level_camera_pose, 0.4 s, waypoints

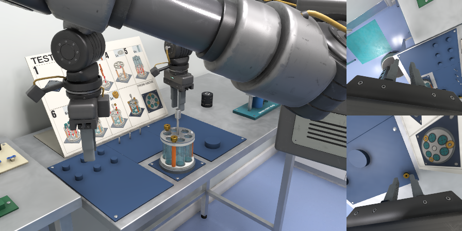R 22 459 1087, 1 100 0, -58 0 81, 30. L -163 347 588, 0 100 0, -14 0 99, 29. Base. Camera 492, 0 42 91, 100 -1 0
R505615522501600500442500581030 L459587397500600500486500599029 B500500500

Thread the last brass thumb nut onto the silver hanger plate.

R505617523500600500439500579030 L459587397500600500485500599029 B501500500
